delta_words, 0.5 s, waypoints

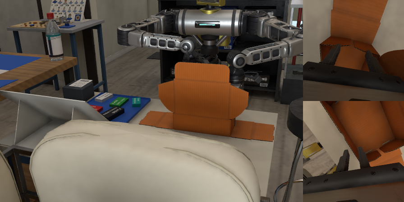R 174 524 1338, 17 98 -8, -64 5 -77, 24. L 305 556 1210, -1 100 -1, -36 -1 -93, 67. Base. Camera 640, -2 38 92, 100 4 0

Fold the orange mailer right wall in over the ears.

R left 141 down 14 away 20 tipaway 7 cw 43 tipleft 7 close 24 L right 2 down 11 away 1 tipaway 1 tipright 1 open 1 B500500500
